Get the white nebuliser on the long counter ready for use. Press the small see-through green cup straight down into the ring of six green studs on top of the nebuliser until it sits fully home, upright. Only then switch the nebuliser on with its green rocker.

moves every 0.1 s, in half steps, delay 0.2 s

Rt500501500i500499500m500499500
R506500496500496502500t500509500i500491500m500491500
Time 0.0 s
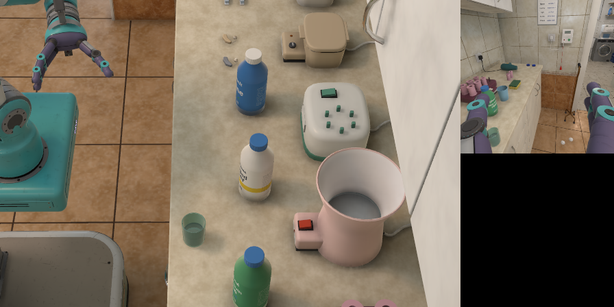C552 R438745487523508403403497477106t500437622i510562623m490562623e383716498

R515502487502492504500t500512500i500488500m500488500
R524506478507484507500t500511499i500489499m500489499
R532508471511476511500t500506500i500498500m500498500
R537510467513468513500t500507502i500494501m500494501
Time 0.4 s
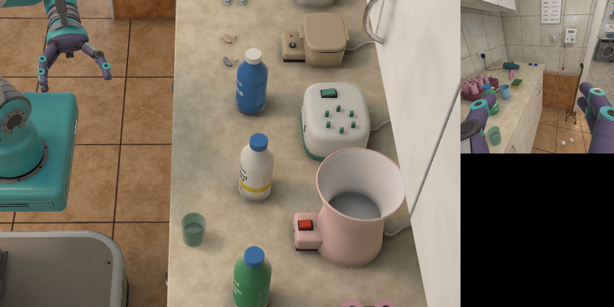C552 R440745486526509404404496473091t500446623i510552624m490552624e382717497

R539512465513466515500t500498500i500497500m500497500
R541512465515464515500t500499499
R541512465515464517500t500501498
R541512465515464517500t500512500i500492500m500492500
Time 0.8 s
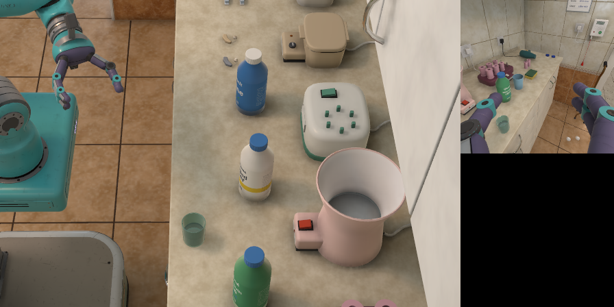C552 R448747479544521413412490453082t500450623i510547624m490547624e372720492

R539514467513464515500t500525500i500481500m500481500
R539518467513464515500t500499500i500502500m500502500
R537524467515464515500
R536524469513466513500t500487499
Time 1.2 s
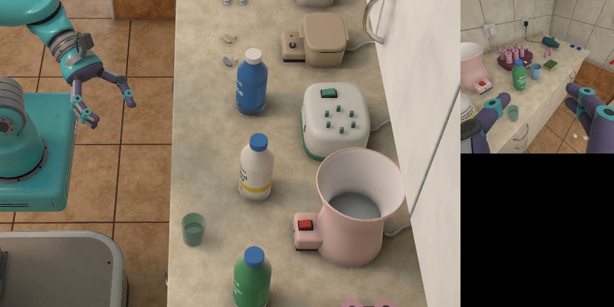C552 R457751472560535428428486432056t500466623i510536624m490536624e359724500

R530522475511470511500
R526520478511474511500
R522520480509476509500
R520522480509478507500
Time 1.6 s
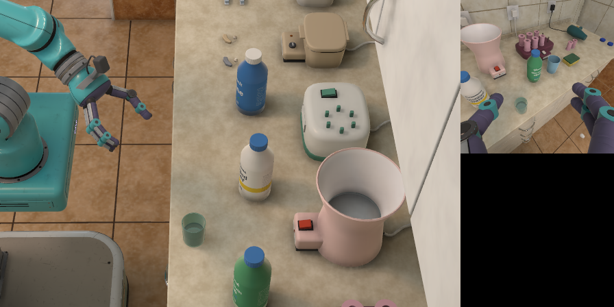C552 R463756467569546445444487418079t500453622i510546624m490546624e361723516

R519524482509478507500
R519530484509476511500
R521538484511470513500
R523544484513466513500
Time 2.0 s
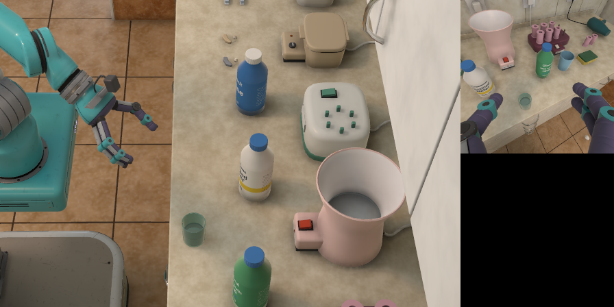C552 R467761463574555461459490409080t500453622i510547624m490547624e370720521

R523548484513464513500
R517556487513466513500
R513570489511468513500
R509584491509476509500
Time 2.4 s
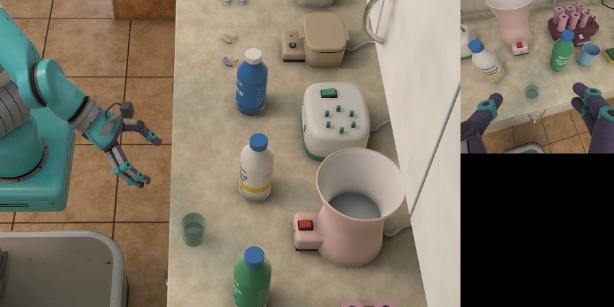C552 R472771460574565483482495402080t500452622i510547624m490547624e384716516

R506596496
R500592500
R498572502
R498546500
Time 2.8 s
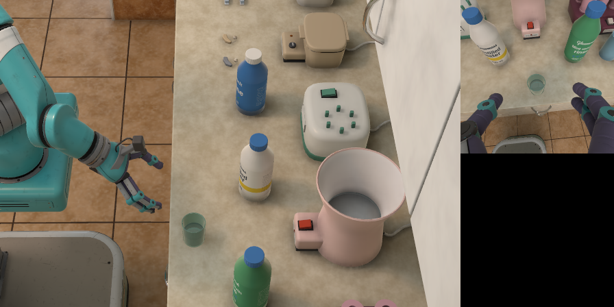C552 R473788458572569497495500400080t500452622i510547624m490547624e395715504

hold
hold
hold
R500500500
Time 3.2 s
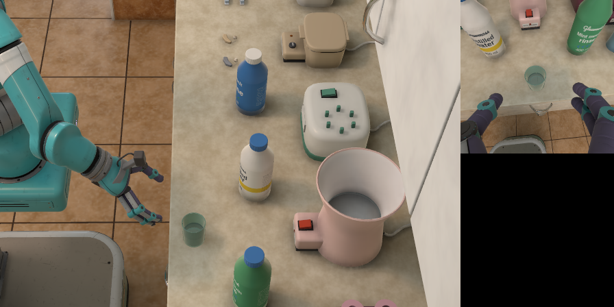C552 R473797458572569497495500400080t500452622i510547624m490547624e399716499

R502502500500498500500
R512512499500494500500
R526526498500488498500
R540542497500482498500
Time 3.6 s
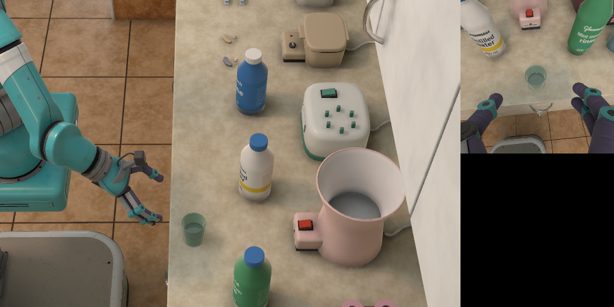C552 R473797458572569497496500400080t500452622i510547624m490547624e399716499

R548554496502478496500
R548562496502478496500
R542566499500480496500t500505500i500498500m500498500
R534566503t500506500i500496500m500496500
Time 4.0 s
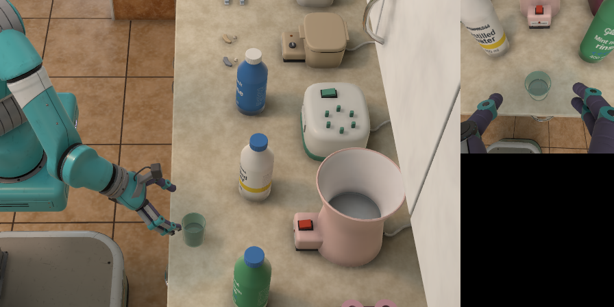C552 R480804458573568506507500400080t500452622i510547624m490547624e408719490

R526562504500496498500
R518550503i500496500m500496500
R512536501i500496500m500496500
R506518502t500498500i500499500m500499500
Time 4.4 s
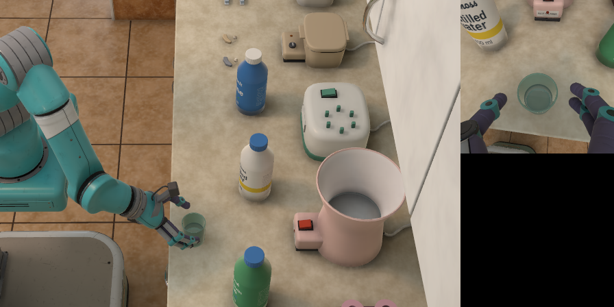C552 R488819458573567513517500401071t500458622i510543623m490543623e420726479

Rt500505500i500495500m500495500
Rt500501500i500499500m500499500
Rt500507500i500494500m500494500
Rt500502500
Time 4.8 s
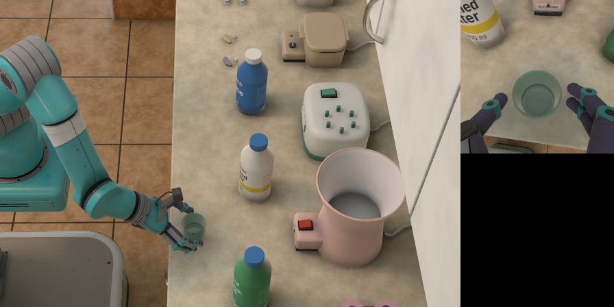C552 R490823459573567513517500401066t500460622i510540623m490540623e423729477

Rt500502500
Rt500501500i500495500m500495500
Rt500502500i500495500m500495500
Rt500504500i500495500m500495500
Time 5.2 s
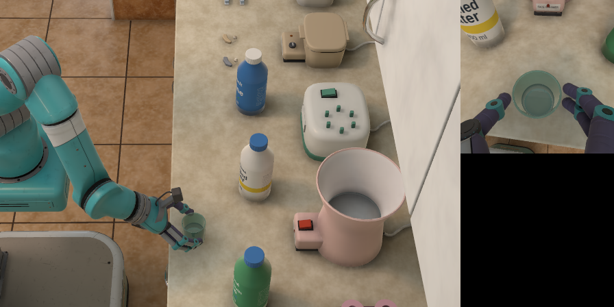C552 R490823459573567512517500401059t500462622i510536623m490536623e423729477

Rt500505500i500495500m500495500
Rt500505500i500495500m500495500
Rt500505500i500495500m500495500
Rt500505500i500494500m500494500
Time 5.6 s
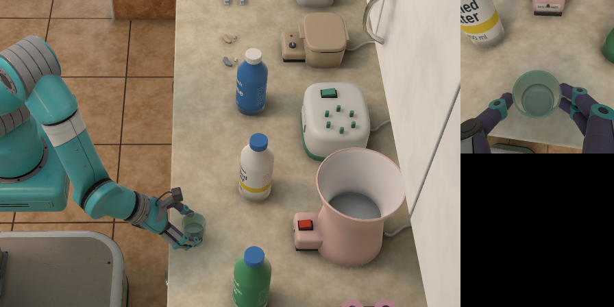C552 R490823459573567512517500401048t500467622i510530624m490529623e423729477

Rt500505500i500494500m500494500
Rt500503499i500497499m500498499
Rt500510498i500493498m500493498
Rt500517496i500488497m500489497
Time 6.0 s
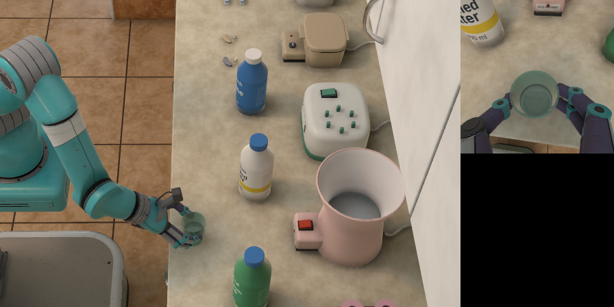C552 R490823459573567512517500401042t500469622i510526624m490525624e423729477

Rt500519495i500486496m500487496
Rt500519495i500485496m500486496
hold
hold
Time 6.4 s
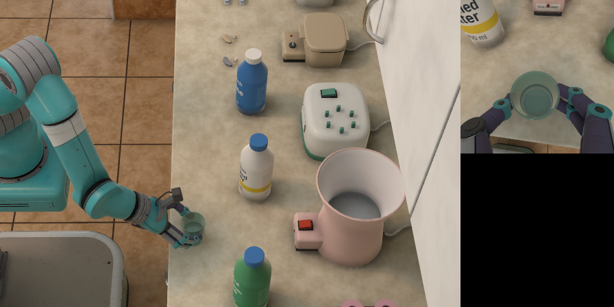C552 R490823459573567512517500401039t500471622i510525623m490525623e423729477

R500482500
R502460502
R504430502
R504408504
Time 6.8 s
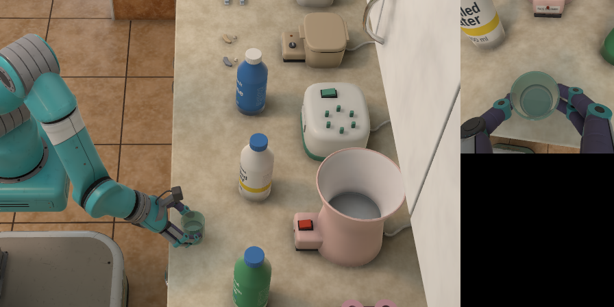C552 R490820459573567512517500401039t500471622i510525623m490525623e422729477

R504392504
R504386506500502500500
R508386505
R515386509500504500500
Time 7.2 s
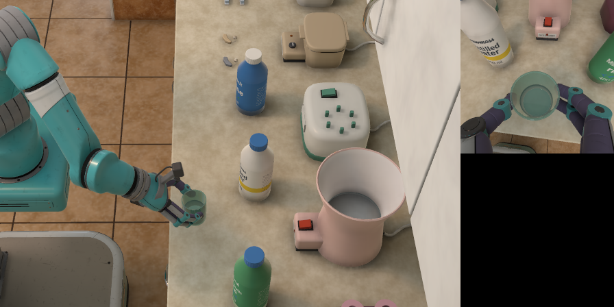C552 R490801459573567512516500401039t500471622i510525623m490525623e414722486

R526390518
R538398529502504500500
R558418541
R574440552500504500500
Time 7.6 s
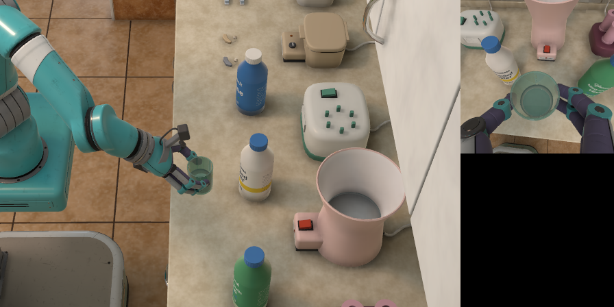C552 R494778462574567510514499401039t500471622i510525623m490525623e406717496

R587468561
R592488565
R592508567502504498500
R592520567
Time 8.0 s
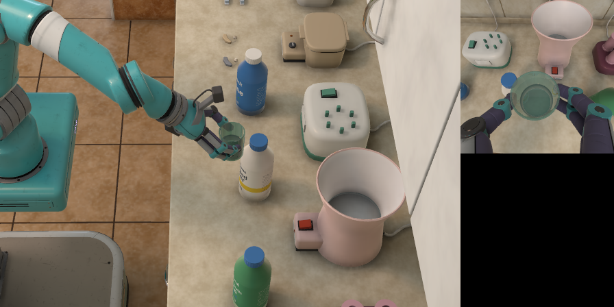C552 R510767473573568508512499401039t500471622i510525623m490525623e409718498

R592528567502504500500
R590536565
R587544563500504498500
R585550561
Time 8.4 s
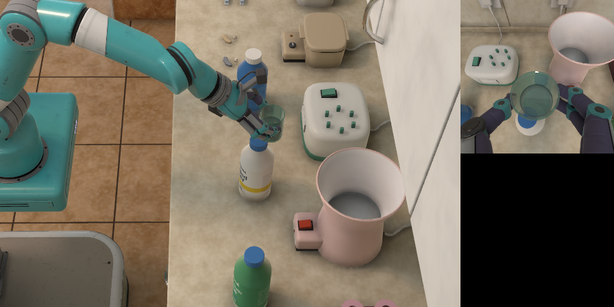C552 R529771487573568507510500400039t500471622i510525623m490525623e422722499

R581554558
R574554552502502500500
R557544539
R538532527
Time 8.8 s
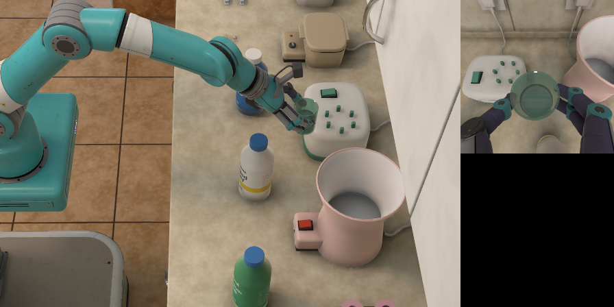C552 R544780497574567506508499400039t500471622i510525623m490525623e438731502

R519518514
hold
hold
hold
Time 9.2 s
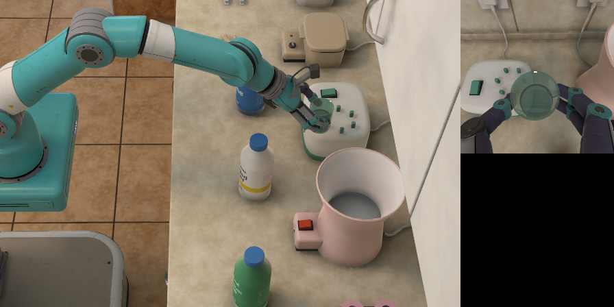C552 R553786504574567506507500400039t500471622i510525623m490525623e446738504

R500500498
R502500500
R509504509
R520510522
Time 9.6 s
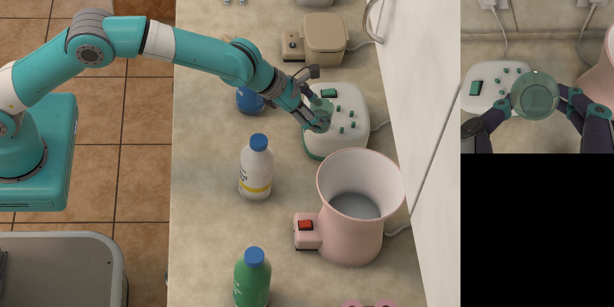C552 R553786504574567506507500400039t500471622i510525623m490525623e446738504

R533518539
R544522551
R549526556
R546526552
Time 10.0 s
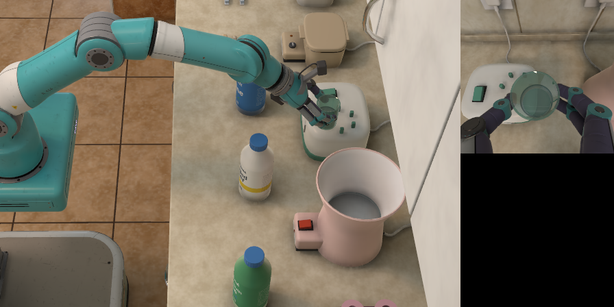C552 R558789509574567506507500400039t500471622i510525623m490525623e450742506

R535526541
R522526526
R511524511
R504522504
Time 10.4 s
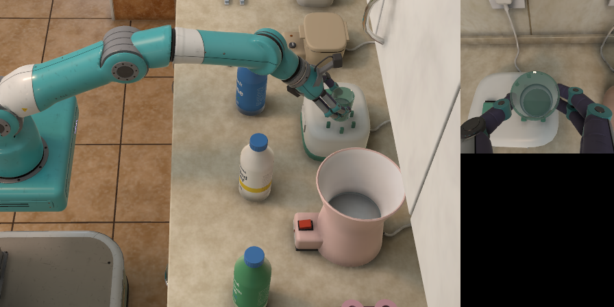C552 R566794519574567506507500400039t500471622i510525623m490525623e458755511

R500522500
R498524500
R500522500
R500518500
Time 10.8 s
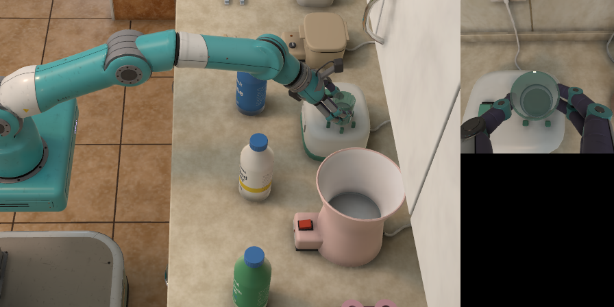C552 R567799520574567506507500400039t500471622i510525623m490525623e460758512

hold
R500502498
R500502498
hold
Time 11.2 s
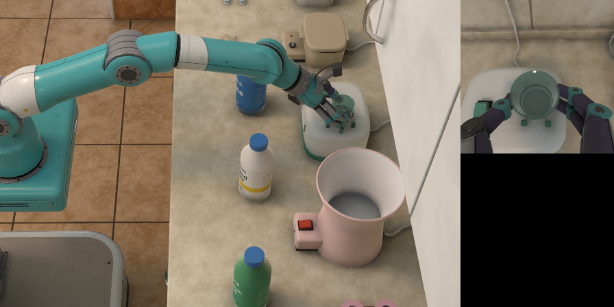C552 R567801520574567506507500400039t500471622i510525623m490524623e460758512

hold
hold
hold
hold
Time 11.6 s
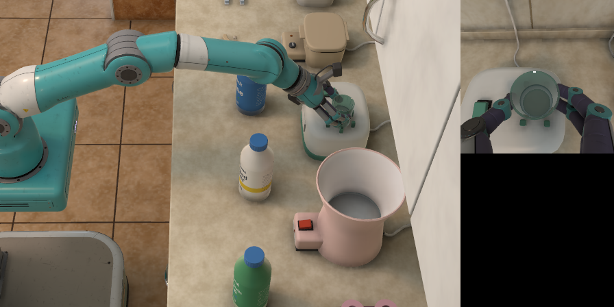C552 R567801520574567506507500400039t500471622i510525623m490524623e460758512

Rt500510498i500493499m500493499
Rt500501500i500499500m500499500
Rt500499500i500501500m500501500
Rt500498500i500503500m500503500
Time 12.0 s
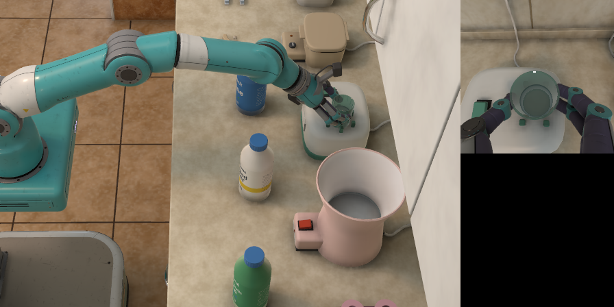C552 R567801520574567506507500400040t500470622i510525623m490525623e460758512

Rt500497500i500504500m500504500
Rt500493500i500509500m500510500
Rt500491500i500511500m500511500
Rt500494500m500509500
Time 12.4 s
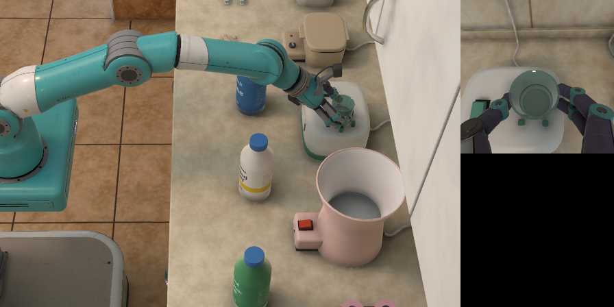C552 R567802520574567506507500400047t500467622i510529623m490528623e460758512

Rt500498500
hold
hold
hold
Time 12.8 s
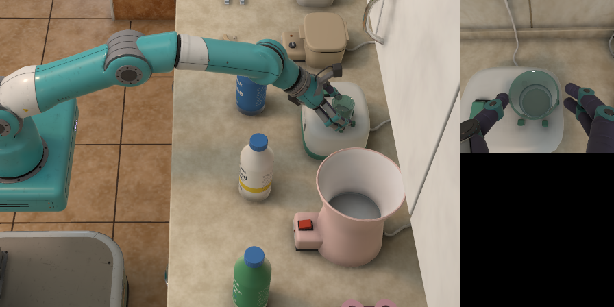C552 R567802520574567506507500400063t500460622i510538623m490538623e460758512

R488488499
R474474498
R458456499500498500500
R450448502500494500500
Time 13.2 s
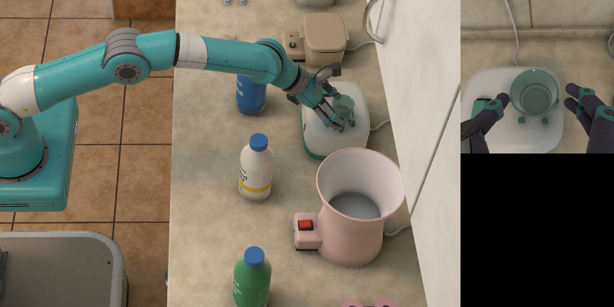C552 R567801520574567506507500400063t500460622i510539623m490538623e459757512

R457452518500486498500
R473462538500480498500
R497480564502472498500
R515494583502468496500
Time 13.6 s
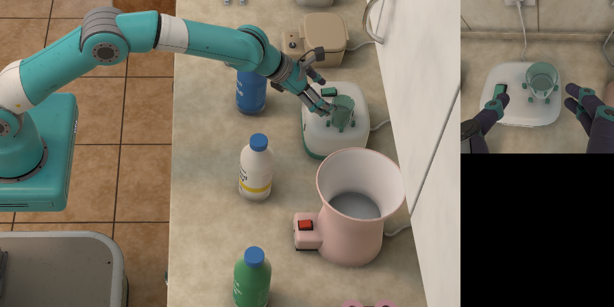C552 R557791522575566510514500401063t500460622i510539623m490538623e451744511

R524504592502464496500
R526508592502464496500
R522526576504466496500
R516546555504470496500
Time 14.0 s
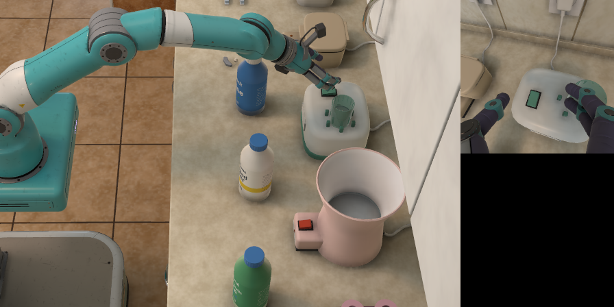C552 R559789537572564525533500406063t500460622i510539623m490538623e453747515

R511558531502480496500
R505562512502488498500
R500550502
R500534498
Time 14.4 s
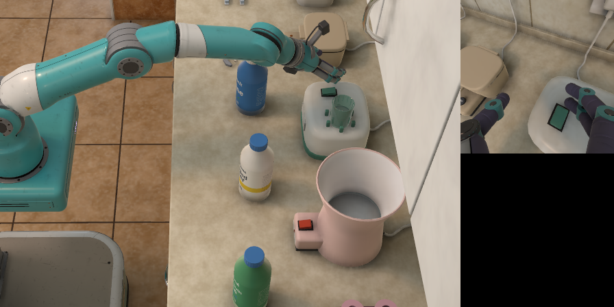C552 R563799550567562541552500414063t500460622i510539623m490538623e459759517

R500526500
R500522500
R500516500
R500506500500500500500
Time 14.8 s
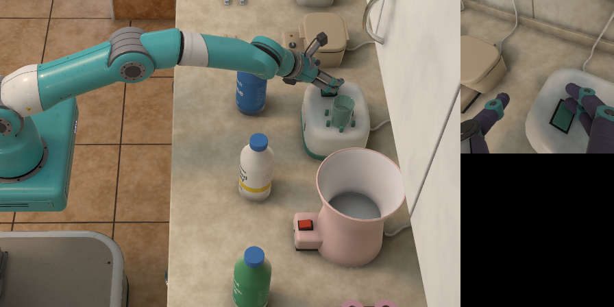C552 R563806550567561542553500415064t500460622i510539623m490539623e460761517

hold
hold
R500486500
R496464498t500496500i500504500m500504501
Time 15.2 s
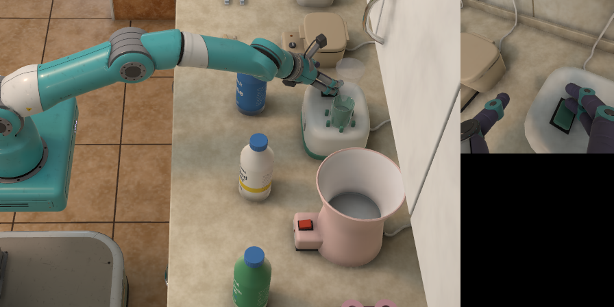C552 R563807550567561542553499415064t500460622i510539623m490539623e460761517

R485436491t500487500i500513500m500513500
R470420480t500480500i500520500m500520500
R451418468t500480500i500520500m500519500
R436426459m500512499
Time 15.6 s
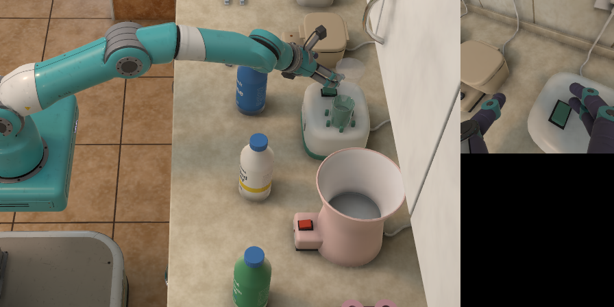C552 R562800549567562542553500415073t500456622i510543624m490544624e459757517

R430434456
R432444457m500501500
R447458466
R462470477
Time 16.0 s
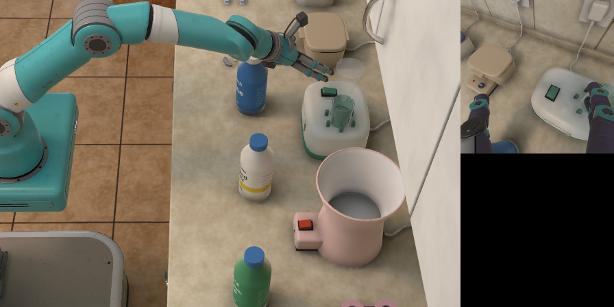C552 R548783541567561542553500415106t500436622i510563623m490562623e447740512

R481486488
hold
R500500500
hold
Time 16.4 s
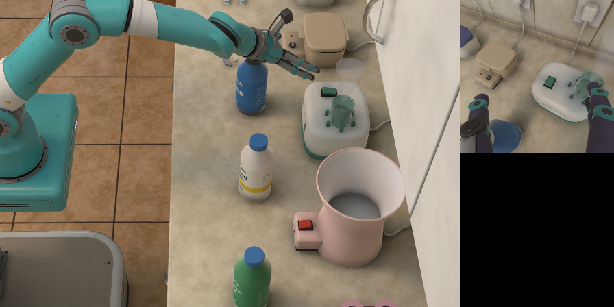C552 R541778536567561542553500415106t500436622i510563624m490563623e439732510

hold
hold
hold
hold
